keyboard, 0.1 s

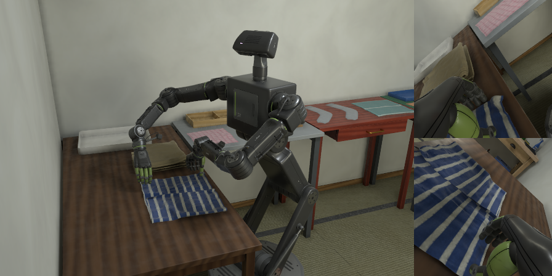R -295 856 1640, -2 100 4, 33 4 -94, 47, tips 15 16 125, 21 77 125, 4 78 125, -13 78 122, -28 80 109. L -51 855 1712, -1 100 5, 34 5 -94, 47, tips 15 -16 124, 21 -78 126, 4 -78 126, -13 -78 122, -28 -80 109. Base. Camera 899, 0 37 93, 100 1 0

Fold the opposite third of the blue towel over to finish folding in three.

R> a3 f1 w4 k1 L> f1 w5 k1
